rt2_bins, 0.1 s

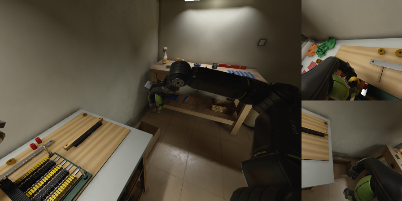R 468 -286 261, -1 0 -100, 100 0 -1, 30, tips 15 24 124, 24 69 125, 6 69 125, -10 40 66, -21 39 59. L 549 363 123, 0 0 -100, -5 -100 0, 21, tips 16 -29 124, 24 -64 125, 7 -65 125, -10 -41 57, -22 -41 51. Base. Camera 103 -46 586, 73 -42 -54, -50 -87 0

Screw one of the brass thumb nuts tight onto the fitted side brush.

0 128 128 128 128 128 128 175 128 128 128 128 128 128 128 128 128 128 128 128 128 128 128 128 128 128 128 128 90 240 128 128 128 128 128 128 128 128 128 128 128 128 128 128 128 128 128 128
